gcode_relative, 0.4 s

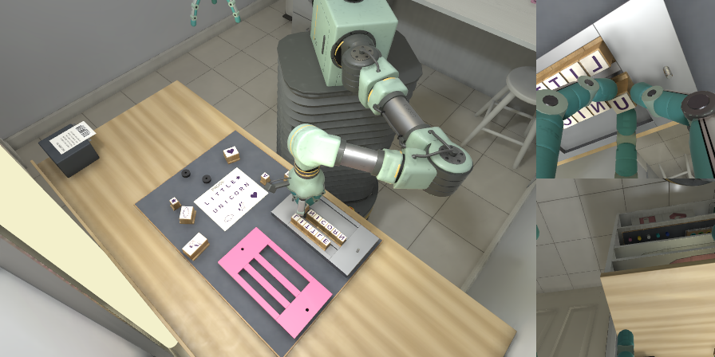R 423 -158 236, 0 0 -100, 0 100 0, 142, tips 0 -82 147, 71 41 147, -71 41 147. L 237 498 67, -2 2 -100, 64 -77 -3, 15, tips 0 13 146, 16 -8 146, -14 -7 146. Base. Camera 383 967 882, -6 -57 -82, -99 13 -1

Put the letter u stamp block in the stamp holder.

T2 G91 G1 X-1.3 Y0.9 Z-1.0 A0.0 B0.6 C0.4 S0.4
